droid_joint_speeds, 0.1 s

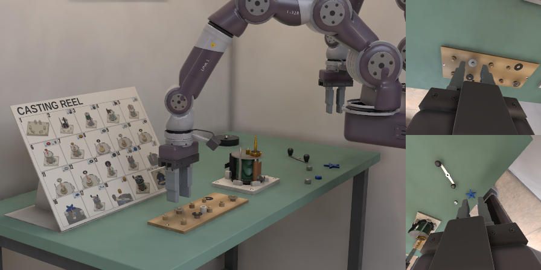R joints 11 9 25 126 1 22 33, 325 -240 1022, -1 0 -100, -71 -71 0, 23. L joints 37 45 26 79 0 31 -37, 413 454 905, -1 0 -100, 0 -100 0, 38. Torso joints 792. Base. Camera -419 1584 1348, 55 -81 -21, -83 -56 1

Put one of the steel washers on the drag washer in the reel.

[0.00, 0.00, 0.00, 0.00, 0.00, 0.00, 0.00, 0.76, 0.00, 0.05, 0.01, -0.03, 0.00, -0.03, 0.00, 0.59, 0.000, 0.000, 0.000, 0.00]
